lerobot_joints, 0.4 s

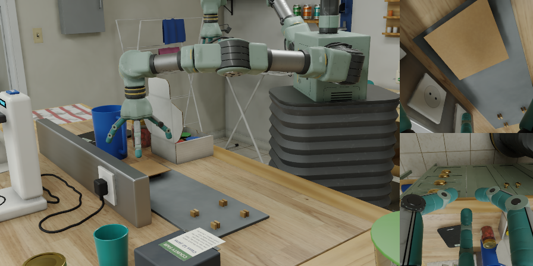R joints -13 137 16 109 -73 88 89, 391 -365 276, 0 0 -100, 0 100 0, 28, tips 0 -22 146, 19 11 146, -19 11 146. L joints 100 20 -114 43 -99 100 -159, 664 252 101, 0 0 -100, -84 -54 0, 142, tips 0 104 131, 90 -52 133, -91 -53 132. Torso joints 397. Base. Camera 555 1543 508, -5 -96 -28, -100 6 -3
{"right_j1.pos": -13.0, "right_j2.pos": 136.6, "right_j3.pos": 15.6, "right_j4.pos": 109.4, "right_j5.pos": -72.9, "right_j6.pos": 88.3, "right_j7.pos": 89.4, "right_grip.pos": 20, "right_thumb_x.pos": 0.0, "right_thumb_y.pos": -22.2, "right_thumb_z.pos": 146.3, "right_index_x.pos": 19.1, "right_index_y.pos": 11.1, "right_index_z.pos": 146.2, "right_middle_x.pos": -19.1, "right_middle_y.pos": 11.1, "right_middle_z.pos": 146.2, "left_j1.pos": 100.2, "left_j2.pos": 20.3, "left_j3.pos": -114.4, "left_j4.pos": 42.8, "left_j5.pos": -99.1, "left_j6.pos": 100.3, "left_j7.pos": -158.7, "left_grip.pos": 100, "left_thumb_x.pos": 0.0, "left_thumb_y.pos": 104.1, "left_thumb_z.pos": 131.0, "left_index_x.pos": 90.5, "left_index_y.pos": -52.3, "left_index_z.pos": 132.6, "left_middle_x.pos": -91.1, "left_middle_y.pos": -52.5, "left_middle_z.pos": 132.3, "t1.pos": 397.4, "forward.pos": 0.0, "left.pos": 0.0, "turn_left.pos": 0.0}

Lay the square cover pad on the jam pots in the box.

{"right_j1.pos": -13.0, "right_j2.pos": 136.6, "right_j3.pos": 15.5, "right_j4.pos": 109.4, "right_j5.pos": -72.9, "right_j6.pos": 88.3, "right_j7.pos": 89.4, "right_grip.pos": 20, "right_thumb_x.pos": 0.0, "right_thumb_y.pos": -22.0, "right_thumb_z.pos": 146.3, "right_index_x.pos": 18.8, "right_index_y.pos": 10.9, "right_index_z.pos": 146.2, "right_middle_x.pos": -18.8, "right_middle_y.pos": 10.9, "right_middle_z.pos": 146.2, "left_j1.pos": 96.3, "left_j2.pos": 20.2, "left_j3.pos": -113.6, "left_j4.pos": 42.1, "left_j5.pos": -99.2, "left_j6.pos": 96.3, "left_j7.pos": -157.2, "left_grip.pos": 100, "left_thumb_x.pos": 0.0, "left_thumb_y.pos": 92.6, "left_thumb_z.pos": 139.3, "left_index_x.pos": 78.1, "left_index_y.pos": -44.5, "left_index_z.pos": 140.9, "left_middle_x.pos": -79.1, "left_middle_y.pos": -45.9, "left_middle_z.pos": 139.8, "t1.pos": 397.4, "forward.pos": -0.1, "left.pos": 0.1, "turn_left.pos": 0.0}
